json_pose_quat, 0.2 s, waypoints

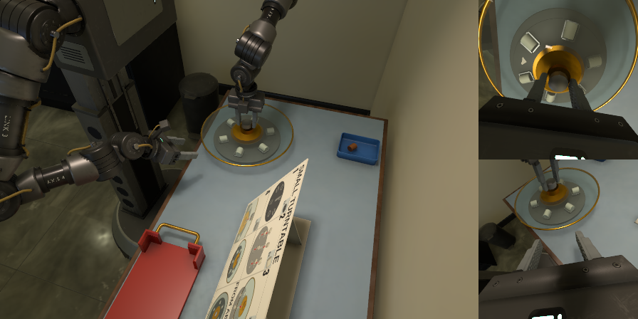R 291 -113 891, 38 71 -59, 88 -47 0, 66. L 402 93 862, 0 0 -100, 99 14 0, 43. Base. Camera 756 -706 1665, -29 59 -75, 91 41 -3
{"right": {"position": [0.291, -0.113, 0.891], "rotation": [0.231, -0.766, -0.458, -0.386], "gripper": 0.066}, "left": {"position": [0.402, 0.093, 0.862], "rotation": [0.002, 0.656, 0.755, -0.001], "gripper": 0.043}, "base": [0.000, 0.000, 0.000]}

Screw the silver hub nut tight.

{"left": {"rotation": [0.001, 0.443, 0.897, -0.001]}}
